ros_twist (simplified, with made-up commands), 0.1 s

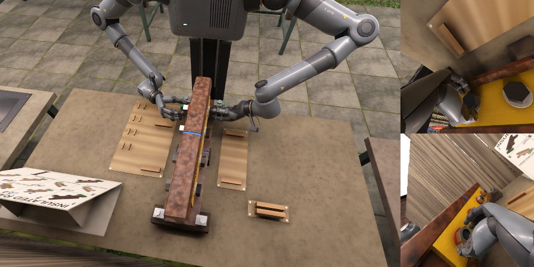R 329 -65 116, 1 100 0, 99 -1 10, 46, tips 16 15 124, 26 78 125, 6 78 125, -13 40 67. L 331 69 114, 0 -100 -1, 36 -1 93, 47, tips 17 -15 123, 26 -78 125, 6 -81 125, -13 -40 67. Base. Camera 840 87 795, -51 -8 -86, -15 99 0

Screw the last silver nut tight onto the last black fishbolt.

right_twist: {linear: {x: 0.000, y: 0.000, z: 0.000}, angular: {x: -0.01, y: -0.19, z: 0.00}}
right_gripper: {position: 0.046}
right_thumb: {thumb_x: 0.000, thumb_y: 0.000, thumb_z: 0.000}
right_index: {index_x: 0.000, index_y: 0.000, index_z: 0.000}
right_middle: {middle_x: 0.000, middle_y: 0.000, middle_z: 0.000}
right_ring: {ring_x: 0.000, ring_y: 0.000, ring_z: 0.000}
left_twist: {linear: {x: 0.000, y: 0.000, z: 0.000}, angular: {x: -0.02, y: 0.11, z: -0.01}}
left_gripper: {position: 0.048}
left_thumb: {thumb_x: 0.000, thumb_y: 0.000, thumb_z: 0.000}
left_index: {index_x: 0.000, index_y: 0.000, index_z: 0.000}
left_middle: {middle_x: 0.000, middle_y: 0.011, middle_z: 0.000}
left_ring: {ring_x: 0.000, ring_y: 0.000, ring_z: 0.000}
cmd_vel: {linear: {x: 0.000, y: 0.000}, angular: {z: 0.00}}
